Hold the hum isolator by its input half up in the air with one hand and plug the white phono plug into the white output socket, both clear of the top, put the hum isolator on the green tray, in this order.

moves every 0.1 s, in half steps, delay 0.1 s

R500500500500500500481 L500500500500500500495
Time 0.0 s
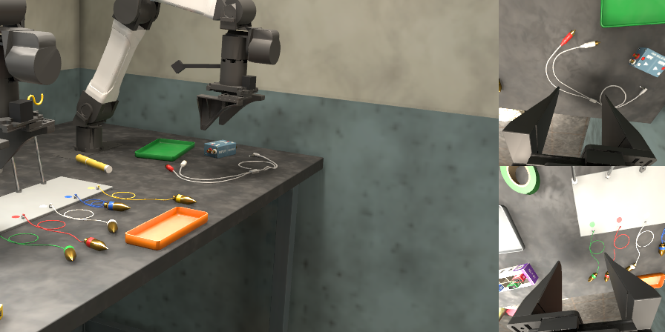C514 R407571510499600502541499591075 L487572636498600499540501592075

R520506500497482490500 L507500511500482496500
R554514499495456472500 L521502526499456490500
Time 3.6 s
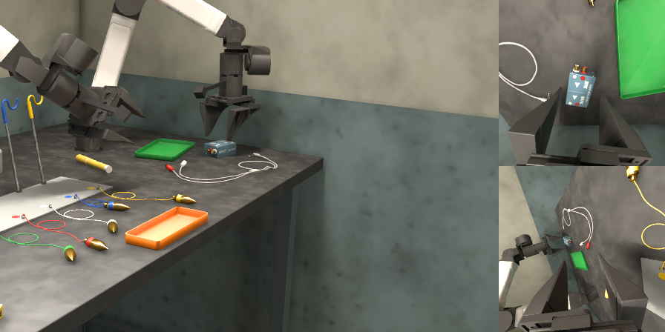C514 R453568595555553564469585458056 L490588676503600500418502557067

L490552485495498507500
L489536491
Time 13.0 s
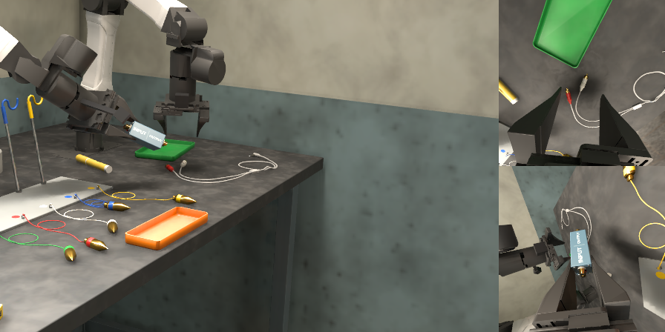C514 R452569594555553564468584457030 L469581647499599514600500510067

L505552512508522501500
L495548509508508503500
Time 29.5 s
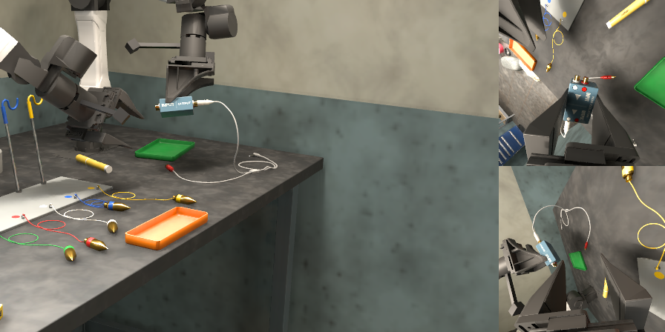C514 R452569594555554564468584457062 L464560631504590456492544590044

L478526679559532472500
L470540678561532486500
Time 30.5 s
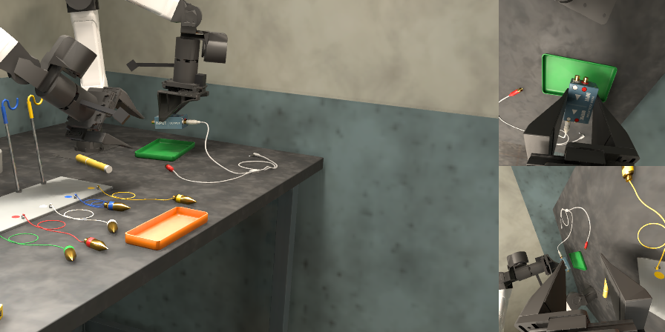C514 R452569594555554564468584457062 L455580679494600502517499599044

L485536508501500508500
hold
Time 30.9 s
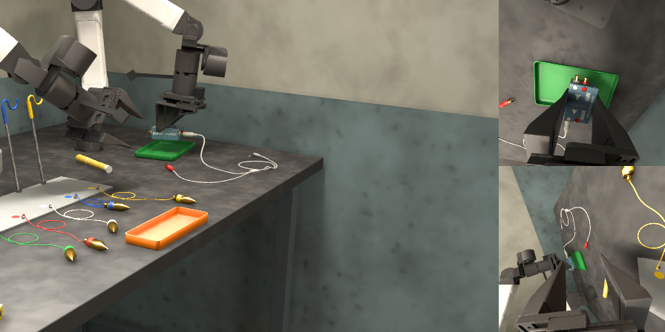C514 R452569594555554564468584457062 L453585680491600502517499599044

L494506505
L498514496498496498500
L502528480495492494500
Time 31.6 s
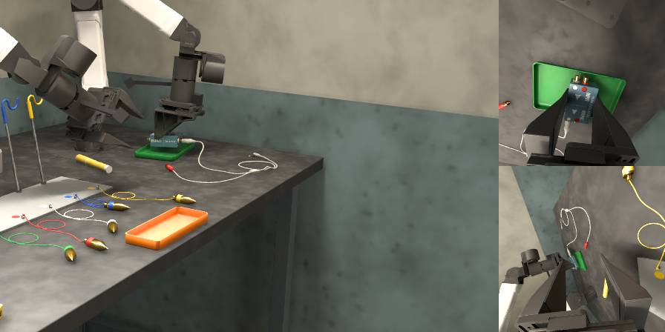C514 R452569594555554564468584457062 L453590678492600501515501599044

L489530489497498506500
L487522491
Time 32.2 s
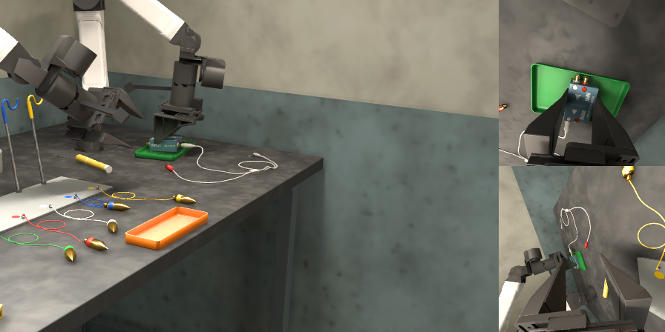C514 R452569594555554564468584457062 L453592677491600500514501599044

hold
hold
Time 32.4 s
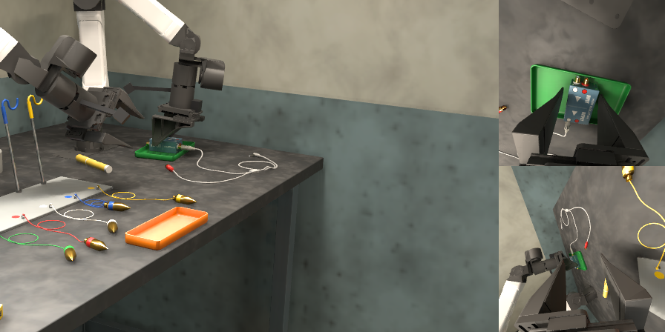C514 R452569594555554564468584457062 L452593677490599500514501599063

L495506492498500502500
L485504491497500506500
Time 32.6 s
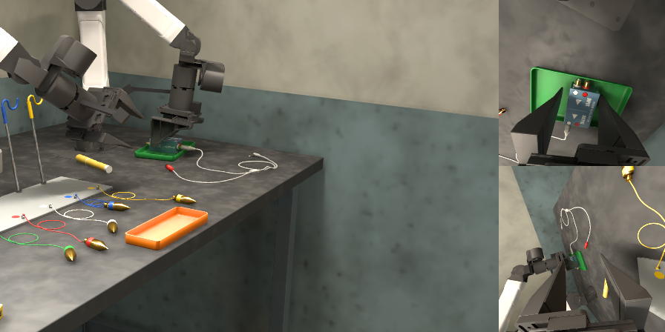C514 R452569594555554564468584457062 L451594677489599500514502599063

L479482490497500510500
L477442490
L479404490
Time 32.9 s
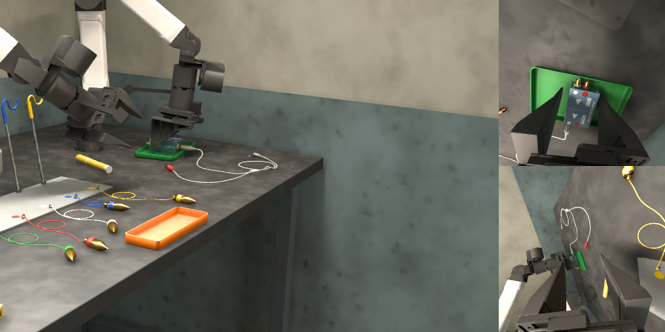C514 R452569594555554564468584457062 L451594677489599500514502599063

L489372491
L505368493500500496500
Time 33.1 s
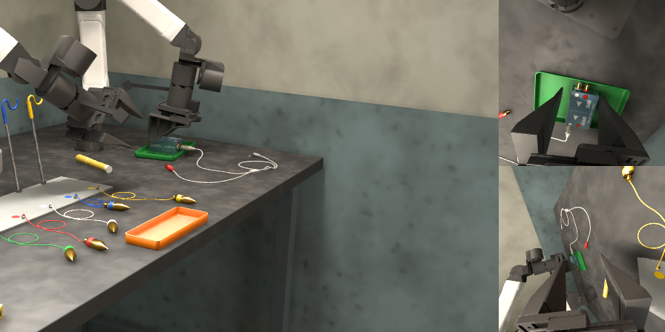C514 R452569594555554564468584457062 L449590677485599500514503599063

L516388496499500490500
L516422496499500490500
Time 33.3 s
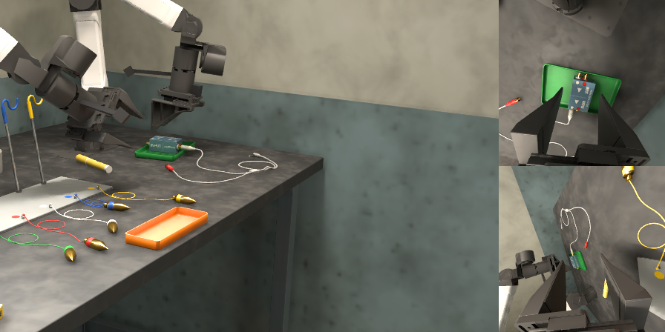C514 R452569594555554564468584457062 L452580677489599500514502599063

L510452495
L502474496
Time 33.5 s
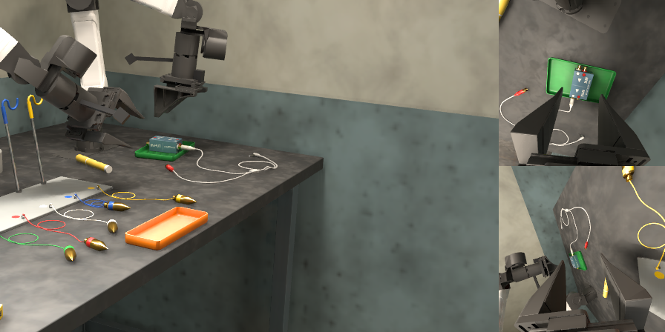C514 R452569594555554564468584457062 L454574677492600500514501599063

hold
hold
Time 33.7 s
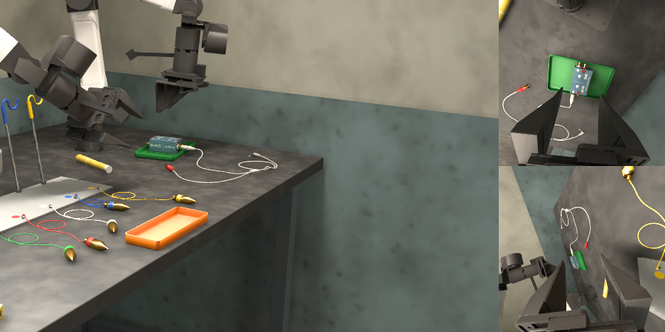C514 R452569594555554564468584457062 L454572677493600500514501599063

hold
hold
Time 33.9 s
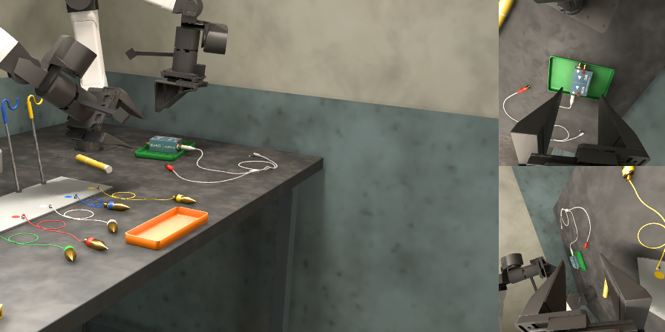C514 R452569594555554564468584457062 L454572677492600500514501599063

hold
hold
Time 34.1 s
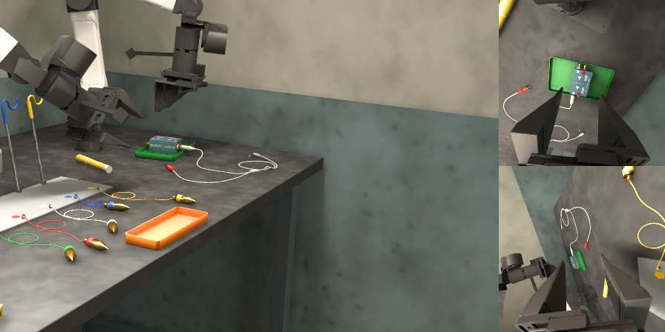C514 R452569594555554564468584457062 L453572677492600500514501599063

hold
hold
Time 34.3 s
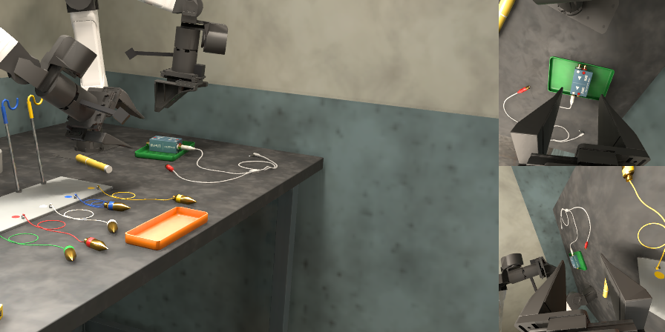C514 R452569594555554564468584457062 L453572677492600500514501599063

hold
hold
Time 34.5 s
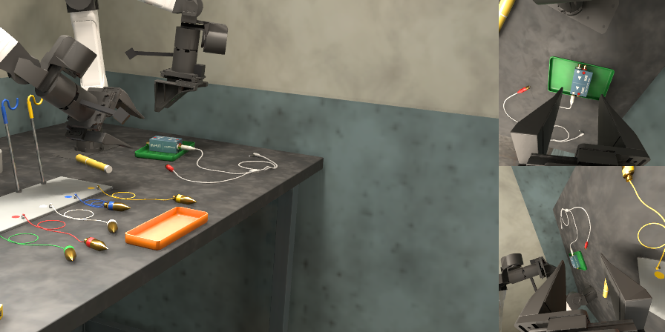C514 R452569594555554564468584457062 L453572677492600500514501599063

done
